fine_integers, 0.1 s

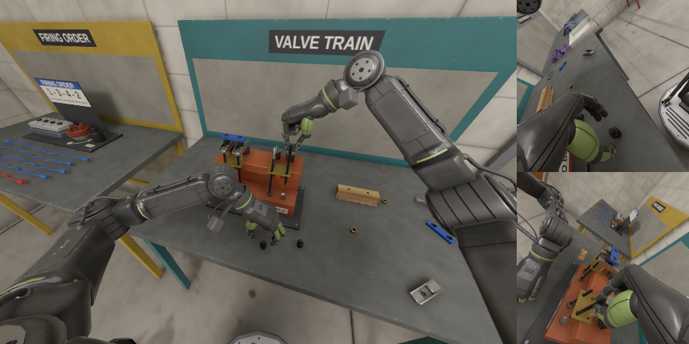R 530 14 282, 0 9 -100, 19 98 9, 0, tips 16 35 124, 18 52 126, 7 45 63, -10 43 56, -22 42 51. L 370 57 59, 0 1 -100, 2 100 1, 47, tips 15 -16 125, 23 -78 126, 7 -78 125, -10 -40 66, -22 -39 59. Base. Camera 107 18 535, 75 15 -64, 20 -98 0
53046,1393,28206,-2944,-31192,-1431,0,1627,3462,12382,1759,5242,12590,654,4493,6288,-980,4292,5604,-2177,4183,5073,36960,5712,5917,366,31408,90,4708,1479,-1592,12461,2335,-7796,12573,650,-7803,12498,-984,-4023,6581,-2154,-3915,5936,0,0,0

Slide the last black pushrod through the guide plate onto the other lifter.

53043,1359,25108,-2946,-31192,-1422,0,1786,4551,12059,1857,4123,12112,654,4443,6352,-997,4276,5592,-2124,4145,5100,36949,5736,5923,367,31406,101,4661,1472,-1541,12463,2337,-7803,12574,653,-7752,12554,-991,-4030,6576,-2122,-3909,6007,-5,8,0
